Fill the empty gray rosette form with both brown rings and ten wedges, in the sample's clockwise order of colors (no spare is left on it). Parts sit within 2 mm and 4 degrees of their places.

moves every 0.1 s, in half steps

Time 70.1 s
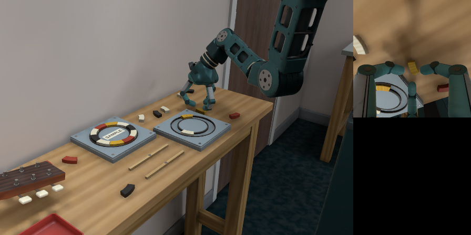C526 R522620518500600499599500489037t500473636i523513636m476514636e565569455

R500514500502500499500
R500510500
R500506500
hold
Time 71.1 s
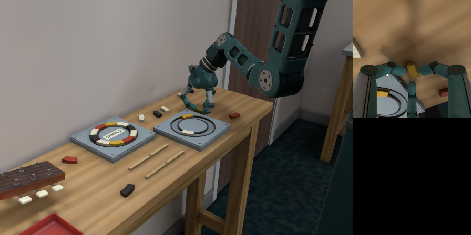C526 R522622517500600500599500487031t500477636i521512636m479512636e565569454

R500512500t500503500i496498500m504498500
R500508500t500502500i496498500m504498500
Rt500502500i496498500m504498500
Rt500503500i496498500m504498500
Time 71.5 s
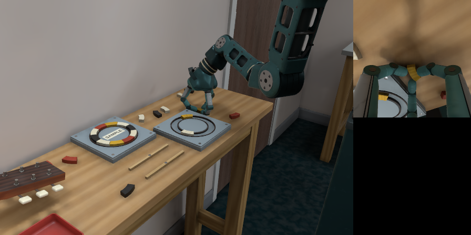C526 R522624517500600500599500487023t500480636i517510636m483510636e565569454

Rt500503500i496498500m504498500
Rt500500499i499499499m501499499
Rt500501498i496498497m504498497
R500500500i495497496
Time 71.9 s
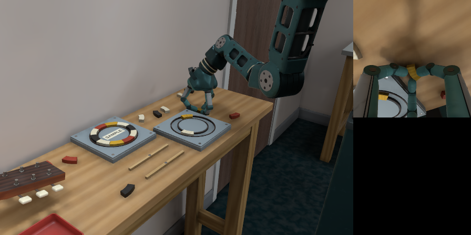C526 R522624517500600500599500487021t500481636i516509636m484509637e565569454

R500488500
R499474498
R501458489500494500500
R499452473500484500500
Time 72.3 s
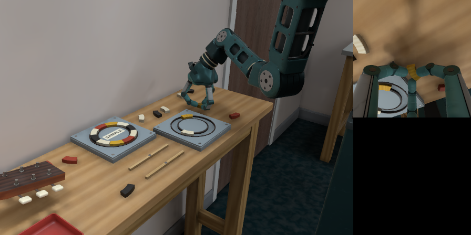C526 R522617516500600500600500490021t500481636i516509636m484509636e565569454

R497464440500466500500
R494484407500446500500m504498497
R492496382498430501500
R490500370498422501500
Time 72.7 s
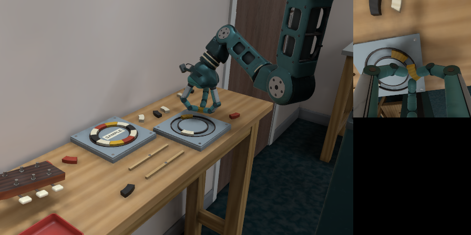C526 R520614495500600501595500532021t500481636i516509636m484509636e569570446

R490504368497422499500i496497497
R491508379497428499500
R495508409498446501500
R498506444498466501500
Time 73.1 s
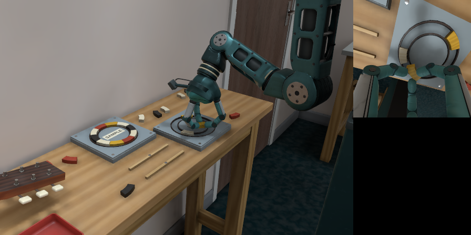C526 R519615473500600501571499570021t500481636i516509636m484509636e576569438

R497508473498484501500i496497498
R497510492
R499508498
R500502500498500501500
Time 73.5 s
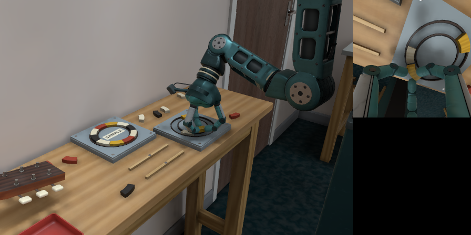C526 R519617471500600500568500573021t500481636i516509636m484509636e577569438

hold
hold
hold
R501504502500502500500
R501510502502504499500
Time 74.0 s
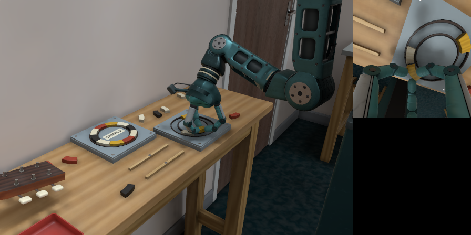C526 R519617471500600500568500573021t500481636i516509636m484509636e577569438

R501514502i496497497
R500514500i496497497
R499512498i496497497
R497512499i496497498
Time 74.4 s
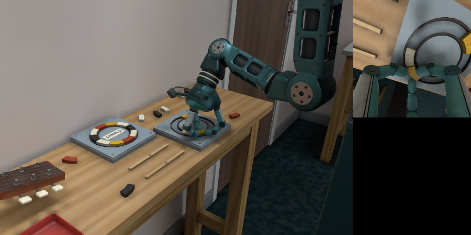C526 R519620471500600500569500572021t500481636i516509636m484509636e578569437

Ri496497498
Ri496497498
Ri496497498
Ri496497498
Rt500501500i497497498m503499498
Ri499499499m501500499
Rt500499500i501500500m499500500
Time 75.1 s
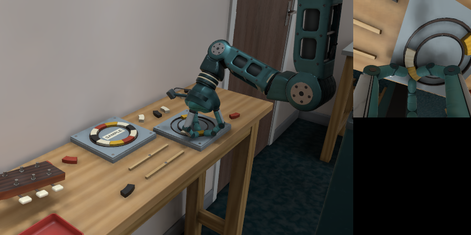C526 R518621471500600500569500572021t500481636i517510636m484509636e578569437

Rt500498500i501501500m499501500
Rt500497500i502501500m498501500
R500494500t500497500i503501500m497502500
R500486500t500494500i505503500m494503500
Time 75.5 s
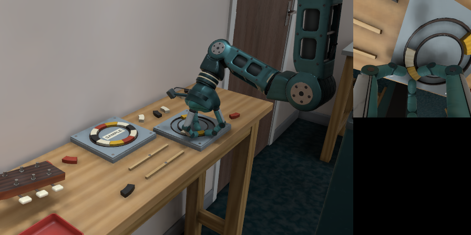C526 R518620471500600500569500572026t500478636i519511636m482510636e578569437

R492476496i505503500m494503500
R478472492t500496500
R449478481500496500500
R418488470500492500500
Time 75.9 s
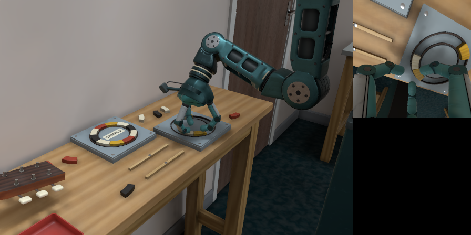C526 R511615468500600501568499574037t500473636i523513636m477513636e576569440

R394496460498492501500
R381500453498492501500
R376500451498492501500
R374500452498490501500
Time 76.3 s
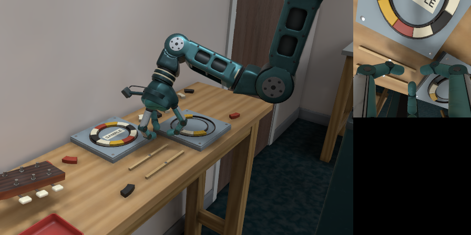C526 R486615458501600500563499578037t500473636i523513636m477513636e561569449

R374500452499490503500
R374500452499490503500
R374498452499492503500
R375498453499492503500
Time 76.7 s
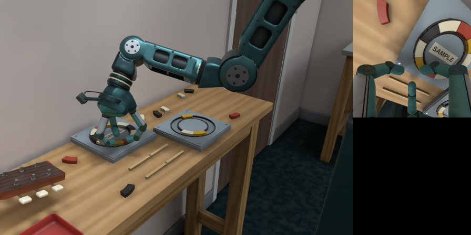C526 R459615448501600500557499582037t500473636i523513636m477513636e537563452

R379502454499490503500
R384506457501490502500
R406516464501494502500
R432524474499496503500
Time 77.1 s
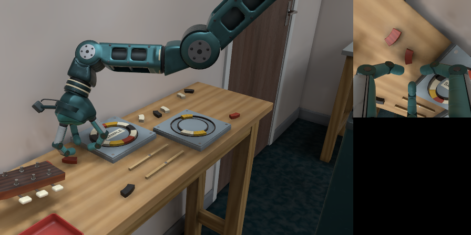C526 R437617439501600501552499585037t500473636i523513636m477513636e513549450

R466526488
R489520499
R499516503
R499510503
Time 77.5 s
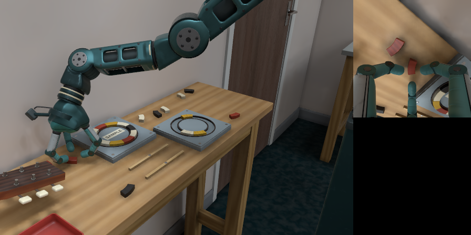C526 R435621438500600500552500585037t500473636i523513636m477513636e506543450

R500506500
hold
hold
hold
hold
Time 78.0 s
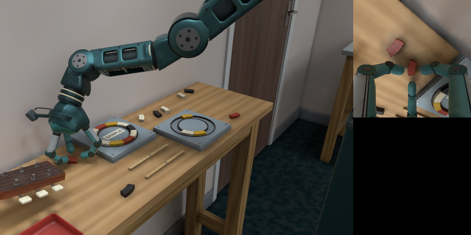C526 R434622438500600500552500585037t500473636i523513636m477513636e506542450

R499502503t500506500i496498500m504498500
R499506503
R498510501
R500512500t500503500i496498500m504498500
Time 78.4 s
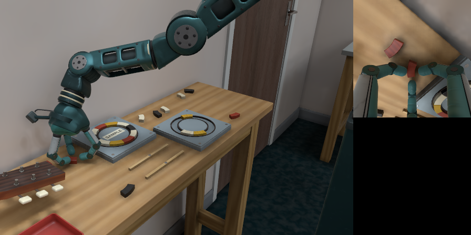C526 R434624438500600500552500585028t500479636i520511636m480511636e505541450

R500508500i496498500m504498500
Rt500502500i496498500m504498500
Rt500503500i496498500m504498500
Rt500503500i496498500m504498500
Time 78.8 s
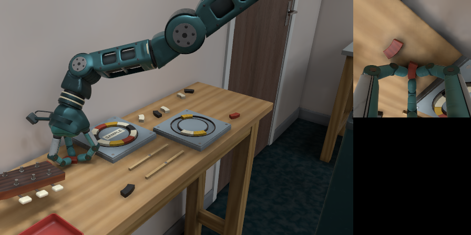C526 R434624438500600500552500585019t500482636i516509636m485509636e504540450

Rt500503500i496498500m504498500
R500500500t500499500i501500500m504498500
R500498500t500500499i498499498m501499499
R500488500t500503498i496497497m503498497
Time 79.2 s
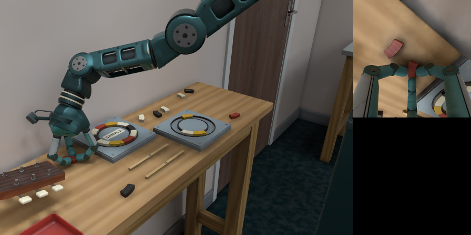C526 R434624438500600500552500585017t500481636i515509636m488507636e504540450

R500474500t500503499i496498498m501499498
R503460503500494500500
R511452509500484500500
R526464521502464499500t500503498m502499499
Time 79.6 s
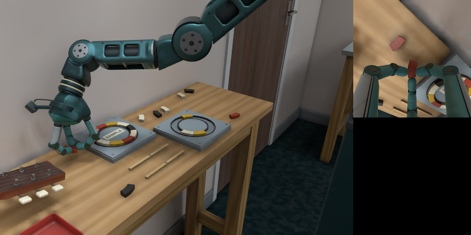C526 R436615439499600500544500590017t500481637i515509637m488507635e508545450

R541484533504446499500t500504498i496497498
R549496540516432497500i495497497
R556500542528422497500
R558500540537420498500
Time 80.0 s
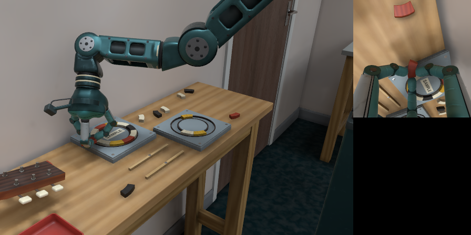C526 R447614448497599514494486599016t500481637i515509637m488507635e512548452

R560500539539420504500t500504497
R560502539539420510500
R560502541537420517500
R559502544534418520500
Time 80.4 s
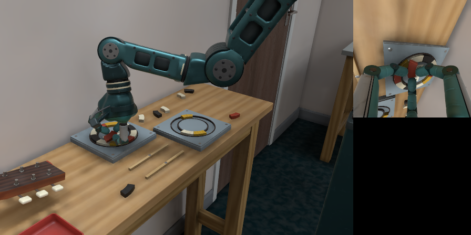C526 R458614458473591532446458572016t500481637i515509637m488507635e527559448

R556502542528418520500
R554502543518420517500
R553502544508420512500
R550502542504418505500
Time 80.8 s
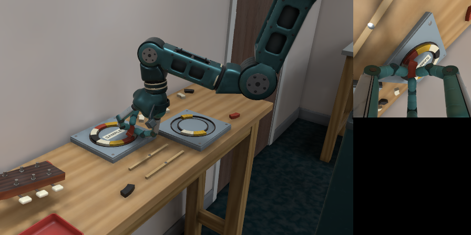C526 R469614466446583516421444526016t500481637i515509637m488507635e549567449

R548502541503418501500
R543500540503418501500
R542500538502418499500
R539500535504418492500
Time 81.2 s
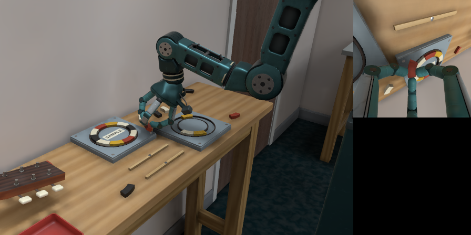C526 R479614474446583484421444476016t500481637i515509637m488507635e555568452

R537500534508418485500
R534500531516418478500
R533500529523418473500
R532498525529420473500
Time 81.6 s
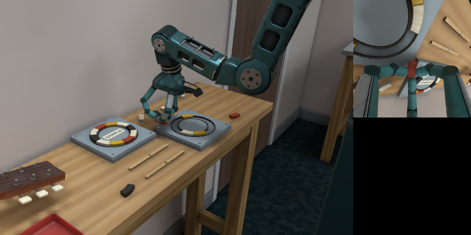C526 R487614481476592470443462428016t500481637i515509637m488507635e550567456

R531498523535420478500
R530498520539420483500
R532500521539420489500
R530500521535420497500
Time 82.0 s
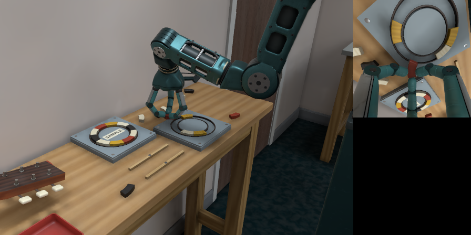C526 R494614486499599490493490401016t500481637i515509637m488507635e553568452

R532502521528420501500
R530504521518422502500
R528506520507430502500m501499500
R520506516501448502500
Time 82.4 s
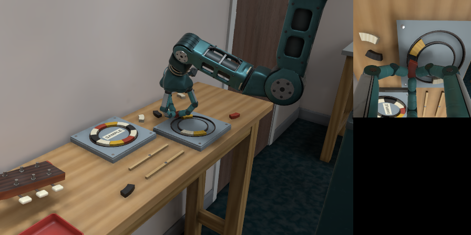C526 R501615491500600500545500411016t500481637i515509637m488507635e566569447

R512506511500466500500
R506508504500484500500
R503510501
hold
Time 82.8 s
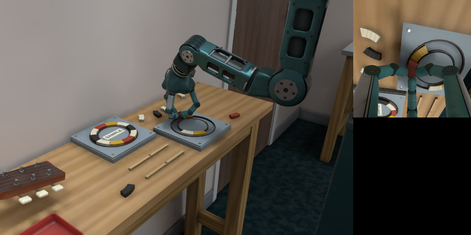C526 R501617492500600500555500416016t500481637i515509637m488507636e569570446

R500502500500500500500
hold
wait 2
R500504500500506500500
R500508500500510500500
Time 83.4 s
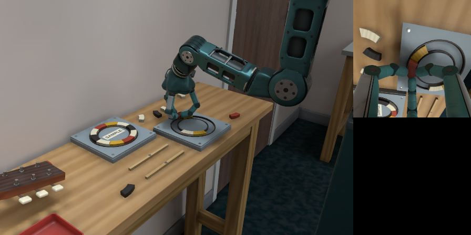C526 R502617492500600500553500415016t500481637i515509637m488507636e569570446

R500512500500508500500
R501514502
R501514502m502499498
R503512501
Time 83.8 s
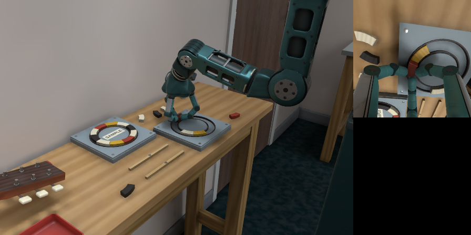C526 R502620492500600500550500414016t500481637i515508636m489507635e568570446

R502506499
hold
hold
Rt500503498i498498498
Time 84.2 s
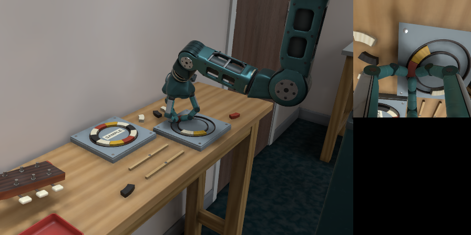C526 R502620492500600500550500414015t500481637i515508636m489506633e569570446

Rt500501500i499500500
Rt500499500i501501500m499501500
Rt500498500i502501500m498501500
R500496500t500497500i503502500m497502500
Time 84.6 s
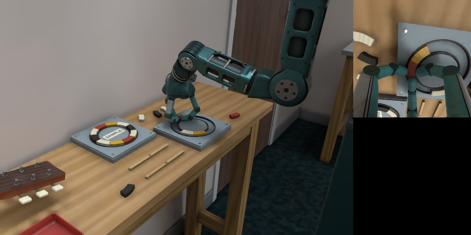C526 R502620492500600500550500414018t500480637i516509636m488507633e569570446

R498488501t500496500i503502500m497502500
R496478506t500492500i507504500m490506502
R489472512t500494500i507504500
R472478530500504500500t500497500m492505502
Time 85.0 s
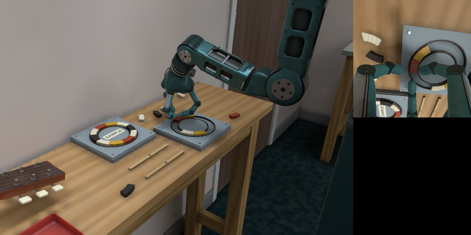C526 R500616494500600500550500413034t500472637i522513637m480512635e567570447

R454488551500506500500
R441500568500508500500
R434506575500510500500m499501501
R446516560500508500500
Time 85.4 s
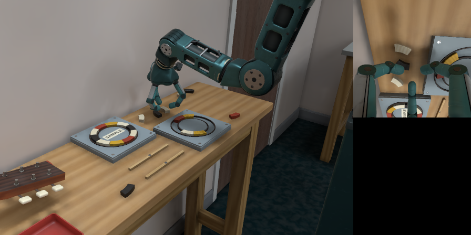C526 R488616508500600500544500410037t500473637i524514637m477513636e553567456

R463524542
R482524521503502501500
R494516506503502501500
R500512500
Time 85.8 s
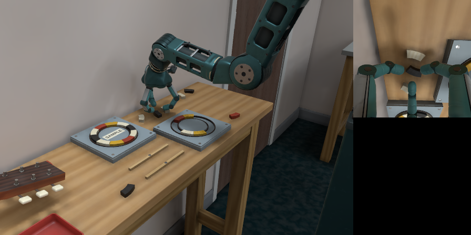C526 R484621512500600500543500410038t500473637i524514637m477513636e547566460

R500510500
R500508500
hold
hold
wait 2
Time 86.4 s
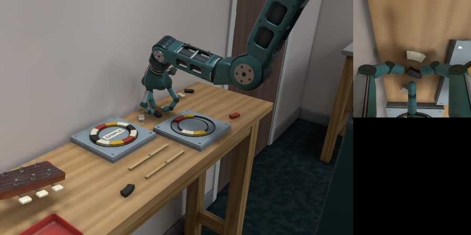C526 R484622512500600500543500410038t500473637i524514637m477513636e547566460

R500502500t500506500i495497500m504498500
R500506500500502500500
R500510500m504498500
R500512500t500503500i495497500m504497500
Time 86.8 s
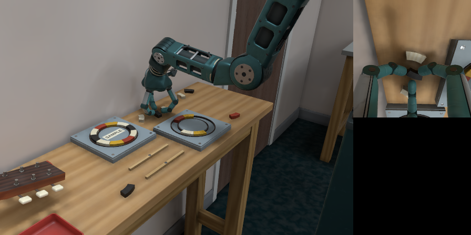C526 R484623512500600500542500409027t500479637i519511637m481511636e547566460

R500508500t500503500i495497500m504498500
Rm504498500
Rt500504500i495497500m504497500
Rt500504500i495497500m504497500
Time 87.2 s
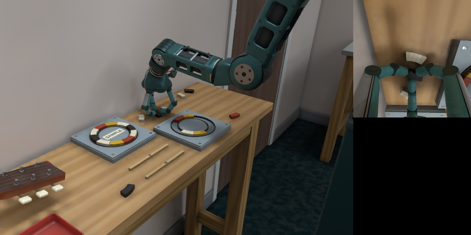C526 R484624512500600500542500409019t500482637i515509637m484509637e547566460

Rt500504500i500500499m500500499
Rt500500498i497498497m503498497
R500500500t500502497i494497495m506497495
R500490500
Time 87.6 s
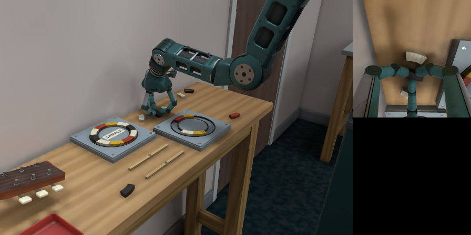C526 R484624512500600500542500409018t500484635i515509637m484509637e547566460

R502478499m506497497
R504464494
R508454487
R518462465
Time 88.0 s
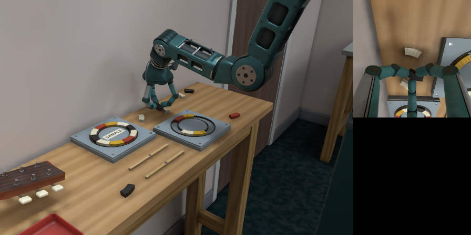C526 R485616510500600501542501409018t500484635i515509637m484509637e548566459

R531478441
R543492416
R552500402
R551506401
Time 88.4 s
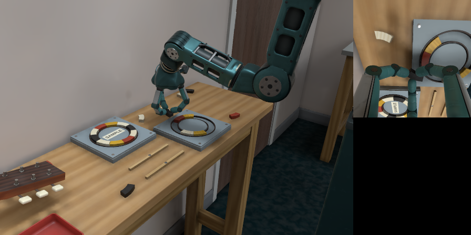C526 R495614492500600501542501409018t500484635i515509637m484509637e560569450

R547508413
R535506435497498499500
R522506459
R509508482
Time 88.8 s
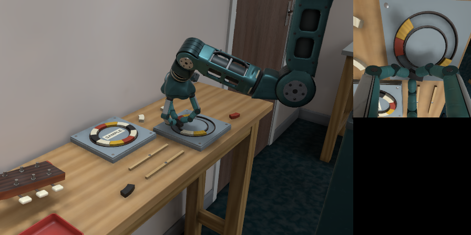C526 R502616479500600500543500410018t500484635i515509637m484509637e571569445

R503510495
hold
R498502501
hold
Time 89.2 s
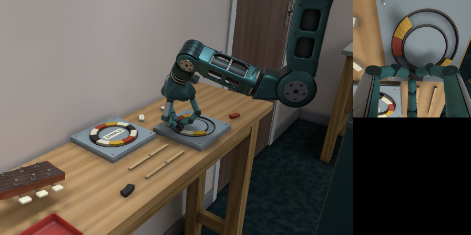C526 R501617479500600500543500410018t500484635i515509637m484509637e572569445

hold
hold
R498500501500494500500
R494502502500488500500
R496504501500490500500
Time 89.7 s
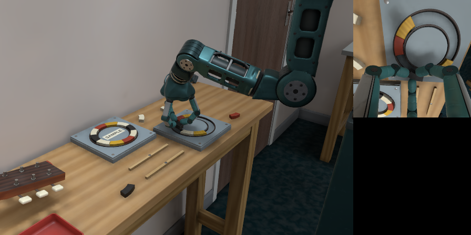C526 R501617479500600500547500412018t500484635i515509637m484509637e571569445

R498508501m506497496
R502512499
R501516497
R501514497
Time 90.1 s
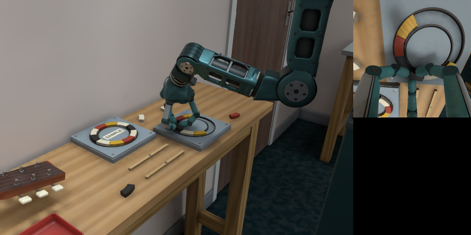C526 R501619479500600500548500412018t500484635i515509637m484509637e572569445

R500510500
R500506500
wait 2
Rt500501500i497498498m503498498
Rt500499500i499500500m501500500
Ri501501500m499500500
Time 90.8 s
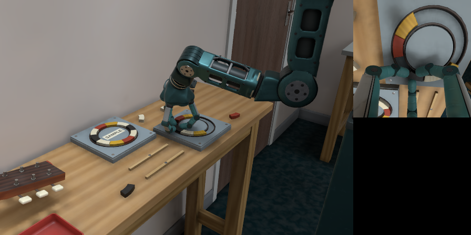C526 R501621479500600500548500412018t500484635i515509637m484509637e572569445

R500500500t500498500i502501500m498501500
R500494500t500497500i503502500m497502500
R501486502t500497500i503502500m497502500
R501478508500504500500t500492501i508504500m493504500
